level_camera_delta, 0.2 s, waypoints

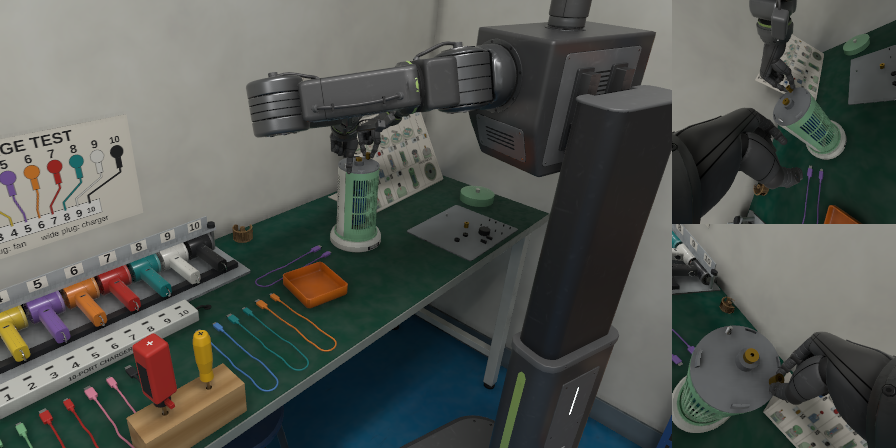R 101 523 1381, -2 100 -1, -84 -1 55, 4, tips 13 26 105, 13 48 106, 6 37 57, -8 35 51, -18 34 46. L 43 486 1197, 1 100 1, -1 1 -100, 23, tips 13 -15 104, 13 -64 105, 6 -37 62, -8 -33 55, -18 -33 50. Base. Camera 1582, 1 48 88, 100 -2 0

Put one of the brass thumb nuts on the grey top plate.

R500501500500500500505t499496500i500505500m500500503r500500502l500500501 L500500500500500500501t500500500i500500500m500500500r500500500l500500499 B500500500
